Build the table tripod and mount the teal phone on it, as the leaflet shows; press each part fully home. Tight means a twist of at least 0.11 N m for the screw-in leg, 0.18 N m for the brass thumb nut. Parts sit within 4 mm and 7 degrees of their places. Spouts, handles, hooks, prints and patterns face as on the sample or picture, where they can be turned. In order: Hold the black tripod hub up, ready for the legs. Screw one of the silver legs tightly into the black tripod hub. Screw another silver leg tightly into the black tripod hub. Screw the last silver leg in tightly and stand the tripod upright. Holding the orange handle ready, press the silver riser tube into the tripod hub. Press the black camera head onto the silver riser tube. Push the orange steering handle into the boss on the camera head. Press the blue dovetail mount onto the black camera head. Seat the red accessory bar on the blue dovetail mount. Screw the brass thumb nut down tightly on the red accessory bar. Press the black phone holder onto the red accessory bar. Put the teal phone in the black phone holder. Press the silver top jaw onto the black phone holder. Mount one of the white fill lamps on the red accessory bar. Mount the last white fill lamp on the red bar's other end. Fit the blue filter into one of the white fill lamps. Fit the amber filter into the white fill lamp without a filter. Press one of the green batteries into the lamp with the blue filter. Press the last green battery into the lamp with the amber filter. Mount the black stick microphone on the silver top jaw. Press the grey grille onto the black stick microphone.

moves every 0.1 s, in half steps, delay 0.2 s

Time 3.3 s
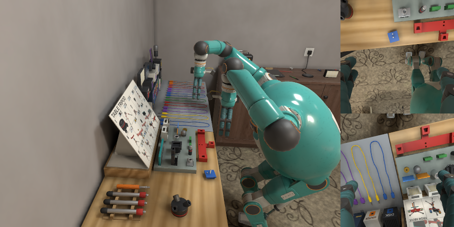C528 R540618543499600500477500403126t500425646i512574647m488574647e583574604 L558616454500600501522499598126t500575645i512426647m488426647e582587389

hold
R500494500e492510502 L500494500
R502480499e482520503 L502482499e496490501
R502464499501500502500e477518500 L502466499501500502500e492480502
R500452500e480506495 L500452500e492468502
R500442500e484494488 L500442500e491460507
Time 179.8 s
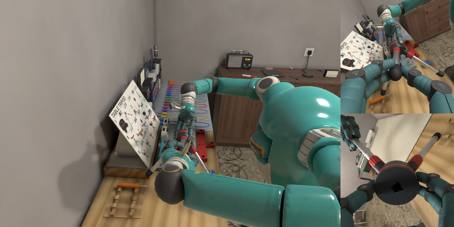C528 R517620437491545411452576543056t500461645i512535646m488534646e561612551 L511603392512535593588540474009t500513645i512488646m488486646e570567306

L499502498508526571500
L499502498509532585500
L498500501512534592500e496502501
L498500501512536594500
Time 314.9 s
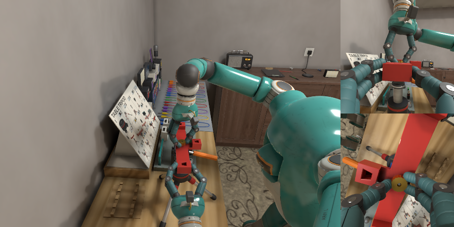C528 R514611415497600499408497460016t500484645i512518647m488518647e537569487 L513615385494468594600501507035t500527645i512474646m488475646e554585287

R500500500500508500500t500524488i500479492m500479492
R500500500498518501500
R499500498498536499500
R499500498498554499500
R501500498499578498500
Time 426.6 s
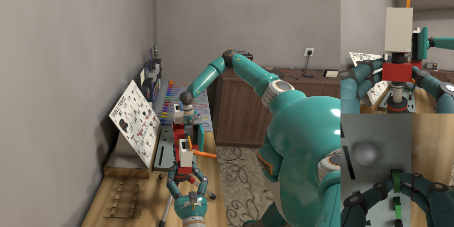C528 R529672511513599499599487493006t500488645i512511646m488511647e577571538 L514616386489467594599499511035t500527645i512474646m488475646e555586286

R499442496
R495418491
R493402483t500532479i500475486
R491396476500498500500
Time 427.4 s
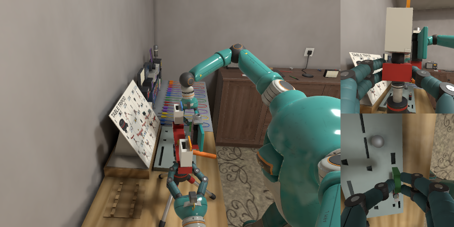C528 R528644506512599499599488494004t500489645i512511646m488511646e585564539 L514616386489467594599499511035t500527645i512474646m488475646e555586286

R484402452500496500500
R484404451500496500500
R481406447500496500500e471460464
R480408443499496498500e470456459
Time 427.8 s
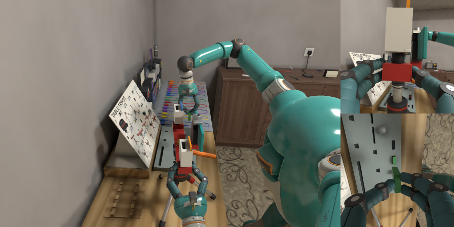C528 R525622496513599499599487497004t500489645i512511646m488511646e582557535 L514616386489467594599499511035t500527645i512474646m488475646e555586286

R481410441499496498500e469458455
R480412437500496500500e467460451
R480416435500496500500e466460445
R478420431500496500500e464460439
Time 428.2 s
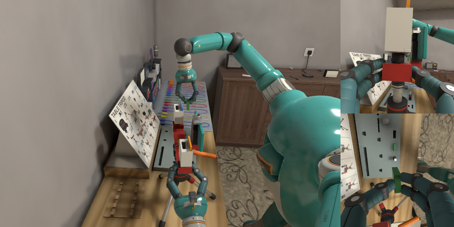C528 R521602484513599499599487500004t500489645i512511646m488510646e575548527 L514616386489467594599499511035t500527645i512474646m488475646e555586286

R475422428500496500500e464462433
R474426424500496500500e464464425
R475436418
R473444412500498500500
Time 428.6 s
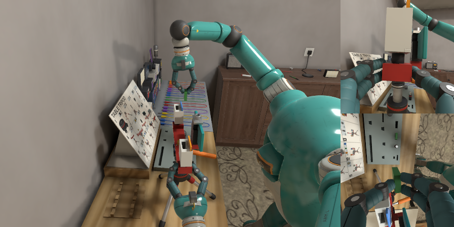C528 R517584469513599500599487503004t500489645i512511646m488510646e568540514 L514616386489467594599499511035t500527645i512474646m488475646e555586287

R473468418
R477500434500498500500
R486524458
R495532481498500501500
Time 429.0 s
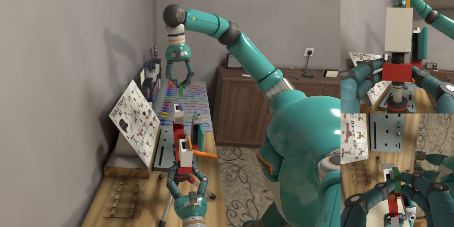C528 R511572450513599500599487505004t500489645i512511646m488510646e560535496 L514616386489467594599499511035t500527645i512474646m488475646e555586286

R499526498
hold
hold
R498500501
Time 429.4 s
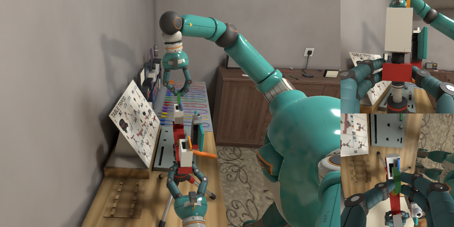C528 R510577445513599500599487505004t500489645i512511646m488510646e557536493 L514616386489467594599499511035t500527645i512474646m488475646e555586286

hold
R498506501
R496516501499498502500
R497520503497498505500
R497518503497500505500
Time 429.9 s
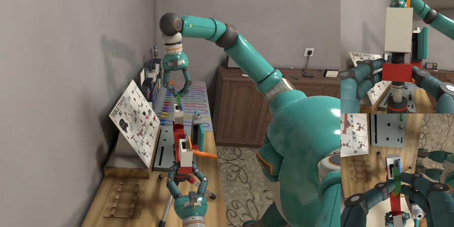C528 R510578445513599500599487505004t500489645i512511646m488510646e557536494 L514616386489467594599499511035t500527645i512474646m488475646e555586286

R497516503
R498514501e503498503
R498512501
R500510500
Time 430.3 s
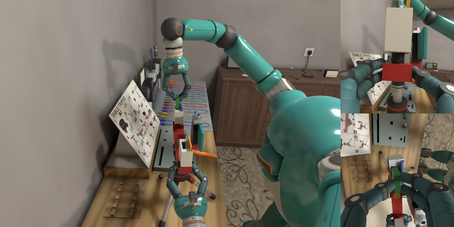C528 R509582445510599498599490506004t500489645i512511646m488510646e557538496 L514616386489467594599499511035t500527645i512474646m488475646e555586286

R501510502
R498506501
hold
Rt500531480i500474486m500472484
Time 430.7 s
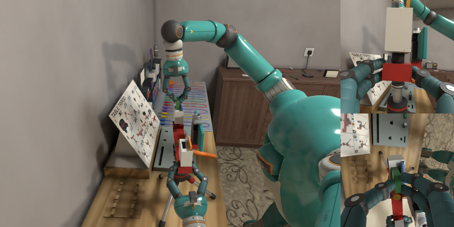C528 R509584445510599498599490506004t500489644i512511646m488511646e557537497 L514616386489467594599499511035t500527645i512474646m488475646e555586287

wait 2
R500514500 L497504505
R500524500
R498526501
R498524501500498500500 L497506505
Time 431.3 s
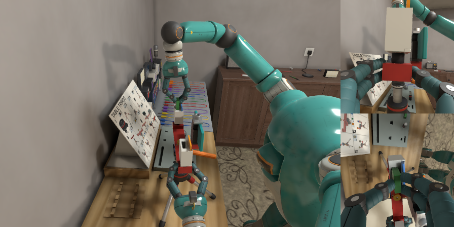C528 R509585445510599499599490506004t500489644i512511646m488510646e557538497 L514616386489467594599499511035t500527645i512474646m488475646e555586287

R498522501 L497508505
R498518501500500500500 L497510505499498498500
R498516501
hold
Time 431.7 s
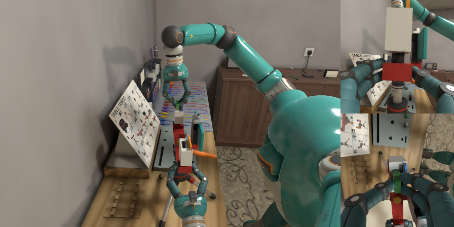C528 R509588445510600499599490507004t500489644i512511645m488510646e557539498 L514616386489466594599499511035t500527645i512474646m488475646e555586287

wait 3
R498506501 L497506503
R498500501 L497504503
R498500501
Rt500525486i500481490m500478489
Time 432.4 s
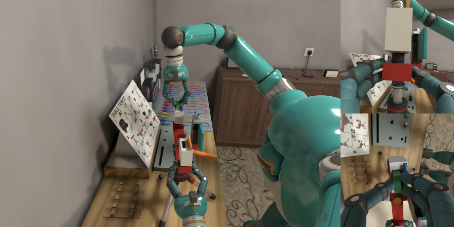C528 R509588445510600499599490506004t500489645i512510645m488510646e557539498 L514616386489466593599499512035t500527645i512474646m488475646e555586287

Rt500509496i500493497m500492497 Lm500529488
Rt500499500i500501500m500501500
Rt500498500i500502500m500502500
Rt500497500i500503500m500503500
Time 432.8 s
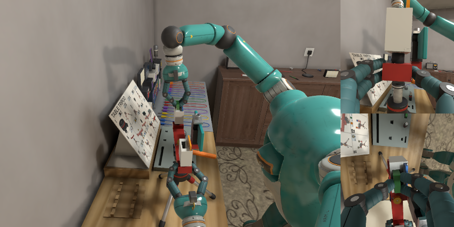C528 R509588445510600499599490506005t500488645i512511645m488511646e557539498 L514616386489466594599499512035t500527645i512474646m488475646e555586287

Ri500503500m500503500
Ri500503500m500503500
Ri500503501m500503501
R498500501i500503501m500503501
R498490501501500502500i500503501m500503501
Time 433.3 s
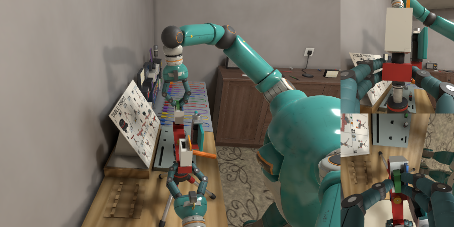C528 R509588445510600499599490506011t500485645i512513645m488513646e557539498 L514616386489467594599499512035t500527645i512474646m488475646e555586287

R496478501500500506500
R490474501500500508500t500499500i500500501m500502500
R484480501501500510500t500498500i500500501
R483496499501500510500
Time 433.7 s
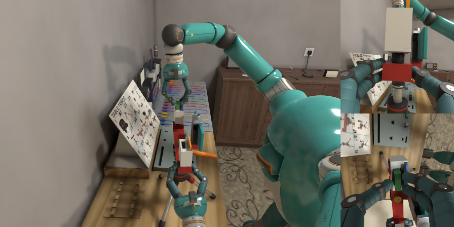C528 R509586445508600499599492506014t500485645i512516646m488516647e557538498 L514616386489467594599499512035t500527645i512474646m488475646e555586287

R485510498501500510500i500501500
R492520500t500499500
R499522502501500502500i500501500
R501522502 L499506504
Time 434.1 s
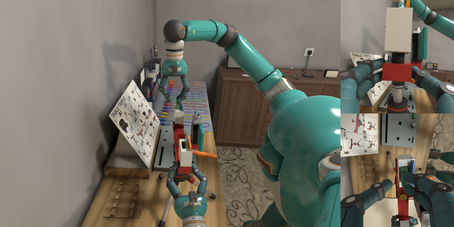C528 R505584444500600500600500506016t500483645i512516646m488517647e558537497 L514616386489467594599499512035t500527645i512474646m488475646e555586287

R498522501 L499508504
R498520501i500503502m500502501 L499510502
R498522501i500505503m500503502
Rm500505502 L497512503
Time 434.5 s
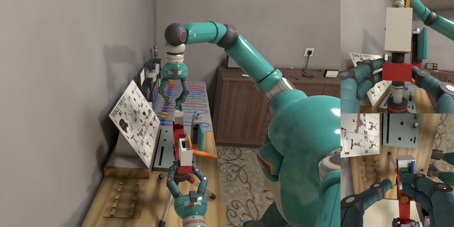C528 R506586445499600500600501506015t500482645i512514645m488515645e558538498 L514616386489466593599499512035t500527645i512474646m488475646e555586287

R498520501i500508504m500506503 L497512503
Ri500509504m500507503
Ri500510505m500508504
Ri500511505
Ri500512505m500509504
Ri500512505m500510504
Ri500513505m500510504
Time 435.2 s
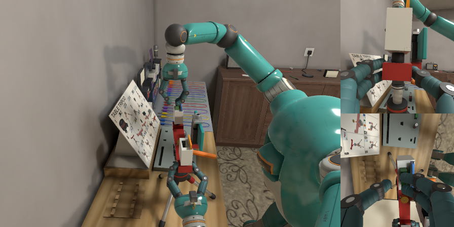C528 R506587445499600500600501506014t500482645i512513645m488514645e558538498 L514616386489466593599499512035t500527645i512474646m488475646e554586287

R498520499i500513505m500510504
R496512499i500514505m500510504 L496508501
R494502500m500510504 L496506501
R494492500i500512504e504492493
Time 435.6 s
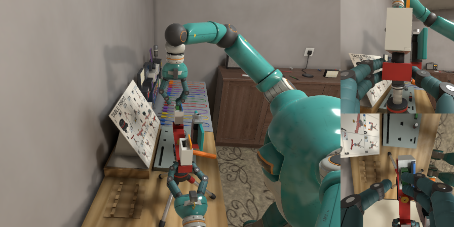C528 R506586445499600500600501506016t500482645i512515646m488515646e558538498 L514616386489466593599499512035t500527645i512474646m488475646e554586287

R498486501
R500488500i500505502m500501500
Ri500495498m500494497 L499502504
Ri500491497m500493497
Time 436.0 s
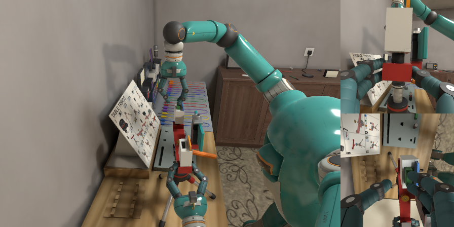C528 R505584445500600500600500506026t500482645i512526650m488524650e558537497 L514616386489466594599499512035t500527645i512474646m488475646e555586286

Ri500490496
Ri500494498m500497499
hold
R501504502
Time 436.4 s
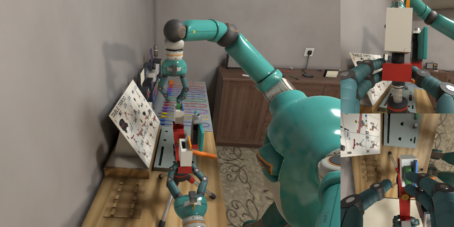C528 R505583445499600500600501506020t500482645i512520648m488519647e558536496 L514616386489467594599499512035t500527645i512474646m488475646e555586286

R503510503
R504514505
R504516505
R501514504
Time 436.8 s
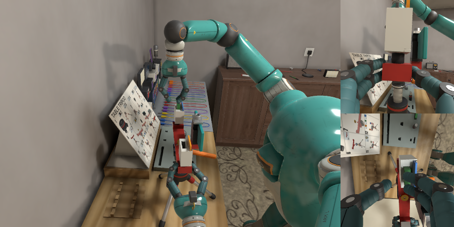C528 R505584445499600500600501506018t500482645i512517647m488518647e559536497 L514616386489467594599499512035t500527645i512474646m488475646e555586287

R496512501 L499506504
R494512500
R496512499i500502501 L497508503
hold
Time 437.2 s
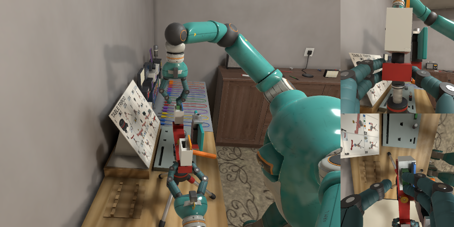C528 R506586445499600500600501506016t500482645i512515646m488516646e559537498 L514616386489466593599499512035t500527645i512474646m488475646e555586287

Ri500504502
Rm500502501
Ri500505502
Ri500506503m500503502
hold
Ri500507503
R498508501i500507503m500504502
R500504500i500508503 L499506502
R500496500 L499504502
R500484500
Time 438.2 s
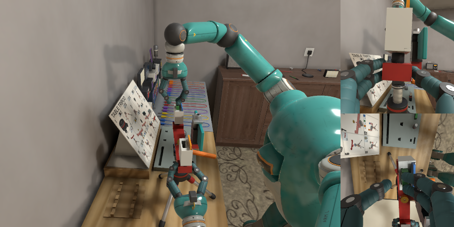C528 R506586445500600500600501506016t500482645i512515646m488516646e558537498 L514616386489466593599499512035t500527645i512474646m488475646e555586287

R500482500m500501500
R500488500i500499499m500499499
Ri500496499m500498499
Ri500495498
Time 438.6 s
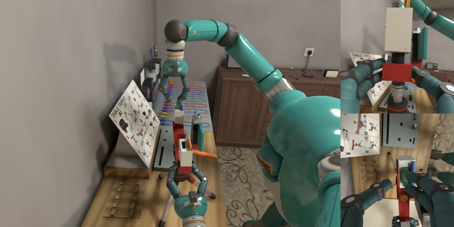C528 R506583445500600500600501506021t500482645i512522649m488519648e559536497 L514616386489467594599499512035t500527645i512474646m488475646e555586286

hold
R499506502
R499512502
R497516503
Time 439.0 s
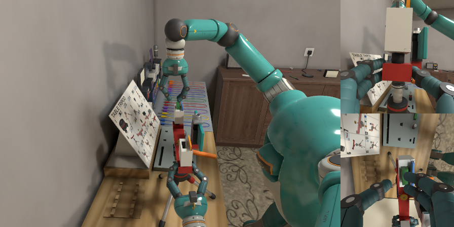C528 R506583445499600500600501506018t500482645i512518647m488518647e559536497 L514616386489467594599499512035t500527645i512474646m488475646e555586286

R496516501
R498516501
R496514501 L497506505
R496512501
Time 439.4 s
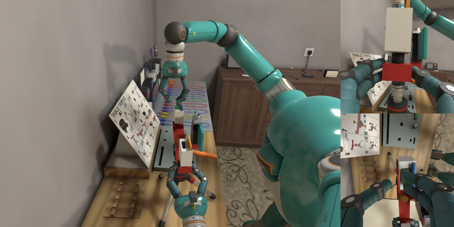C528 R505585445499600500600501506018t500482645i512517647m488518647e558537498 L514616386489467594599499512035t500527645i512474646m488475646e555586286

Ri500502501 L497508503
hold
Ri500503502m500502501
Ri500504502
Rm500503501
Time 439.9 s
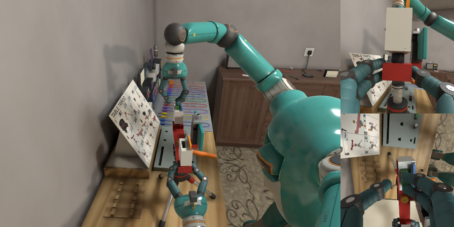C528 R505586445499600500600501506016t500482645i512515645m488516646e558537498 L514616386489466593599499512035t500527645i512474646m488475646e555587287

hold
Ri500505503
Rm500503502
R498508501i500506503m500504502
R498504501 L499506502
R500496500 L499504502
R500484500i500506502
R500482500498500501500m500501500
R500488500i500499499m500498499
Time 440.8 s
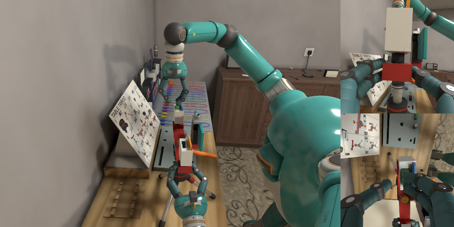C528 R505585445500600500600500506018t500482645i512517647m488518647e558537498 L514616386489466593599499512035t500527645i512474646m488475646e555586286

Ri500497499
Ri500496498
Ri500497499
R500494506t500498501i500500499m500501500
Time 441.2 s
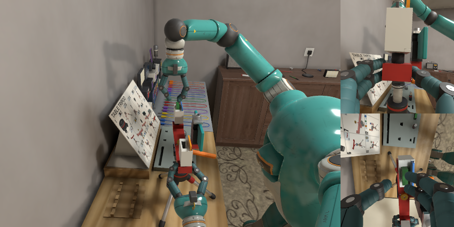C528 R506583445499600499600501506019t500482645i512519647m488518647e559537498 L514616386489467594599499512035t500527645i512474646m488475646e555586286

R502478514
R510480535t500498500
R522502562499500498500m500501500
R529530581501502496500e538512568
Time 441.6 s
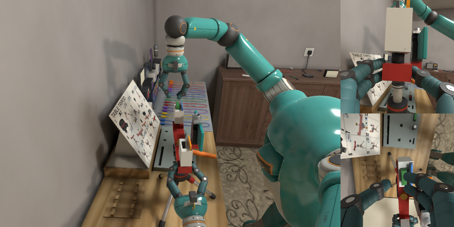C528 R506580447499600499600501506020t500481646i512518646m488518647e559536498 L514616386489467594599499512035t500527645i512474646m488475646e555586286

R530552585501504496500
R528568577501504496500
R524578570500504494500
R522582564500506494500
